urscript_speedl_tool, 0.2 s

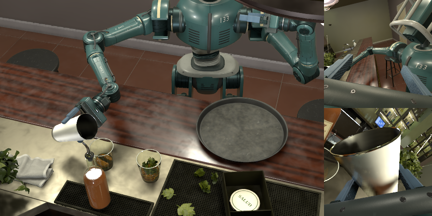R -364 1117 1105, -61 15 -78, -50 -83 23, 80. L 270 868 1408, -91 7 41, 40 44 81, 110. Camera 1260, -3 68 73, 100 4 0

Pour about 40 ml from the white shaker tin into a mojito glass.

speedl(in_tool([0.004, -0.002, 0.020, -0.08, -0.04, -0.18]), a=5) # right
rq_move(93) # right
speedl(in_tool([0.000, 0.000, 0.000, 0.00, 0.00, 0.00]), a=5) # left
rq_move(0) # left
